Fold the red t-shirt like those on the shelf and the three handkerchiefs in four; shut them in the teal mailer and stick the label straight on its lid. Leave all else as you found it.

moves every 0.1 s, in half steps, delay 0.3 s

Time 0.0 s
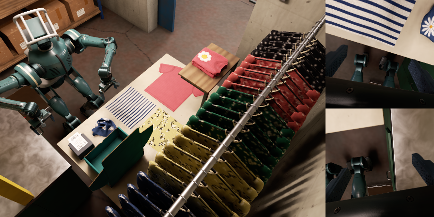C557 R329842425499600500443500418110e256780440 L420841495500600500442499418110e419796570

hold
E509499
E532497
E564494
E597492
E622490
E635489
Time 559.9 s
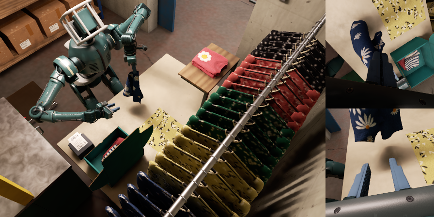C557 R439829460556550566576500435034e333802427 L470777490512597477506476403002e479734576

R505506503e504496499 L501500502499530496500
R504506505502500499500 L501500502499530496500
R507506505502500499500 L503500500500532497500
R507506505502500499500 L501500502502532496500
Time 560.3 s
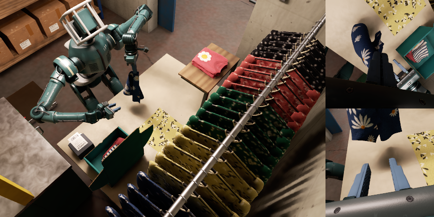C557 R440830461557548567576500435034e335802427 L470777490510596475482477404002e482736576

R507506505502500499500 L501500502500530494500
R505506506502500499500 L500500500499530496500e507506505
R507506505503500497500 L500500500499530496500
R507506505 L501500502499530496500
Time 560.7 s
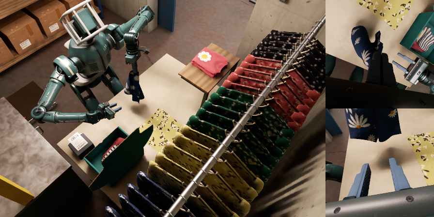C557 R442831462557547568576500436034e336804427 L470777490507596473459478411002e485739577

R507506505502500499500 L501500502502530496500
R505506506502500499500 L501500502502530496500
R504506505502500499500 L501500502499528496500
L501500502499518498500
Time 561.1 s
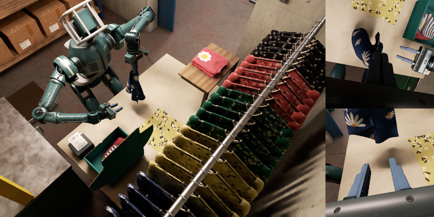C557 R443833463558545568576500436034e337805427 L470777490504596471439480423002e487741578

hold
hold
R500500500
hold
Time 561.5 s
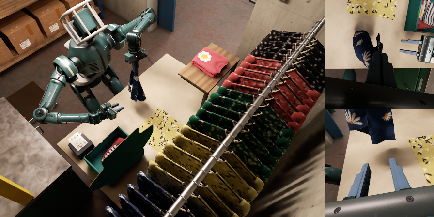C557 R444834464558544569576500436034e337805427 L471777491501596471427481434002e488743578

hold
hold
hold
hold
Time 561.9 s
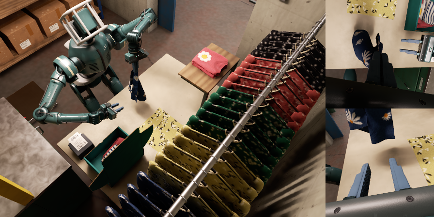C557 R444834464558544569576500436034e337805427 L471777491501596471427481434002e488743578

hold
hold
hold
hold
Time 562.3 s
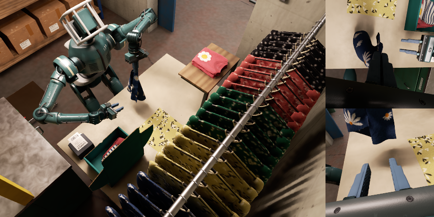C557 R444834464558544569576500436034e337805427 L471777491501596471427481434002e488743578

hold
hold
hold
hold
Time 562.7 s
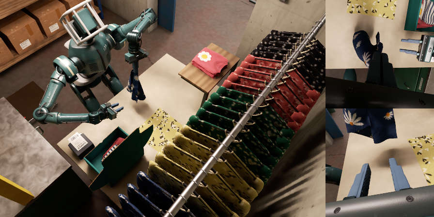C557 R444834464558544569576500436034e337805427 L470777491501596471427481434002e488743578

hold
hold
hold
hold
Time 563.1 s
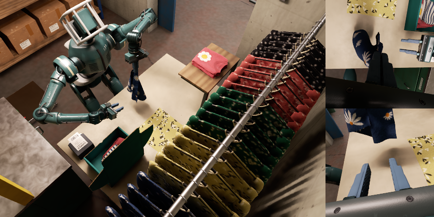C557 R444834464558544569576500436034e337805427 L470777491501596471427481434002e488743578

hold
hold
hold
hold
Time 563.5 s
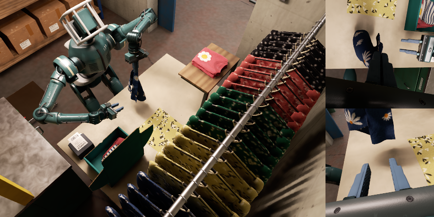C557 R444834464558544569576500436034e337805427 L470777491501596471427481434002e488743578

hold
hold
hold
hold
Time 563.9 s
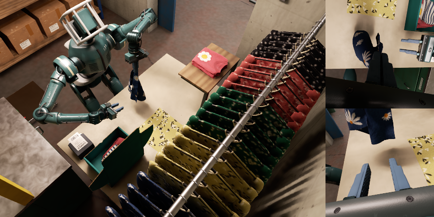C557 R444834464558544569576500436034e337805427 L470777491501596471427481434002e488743578

hold
hold
hold
hold
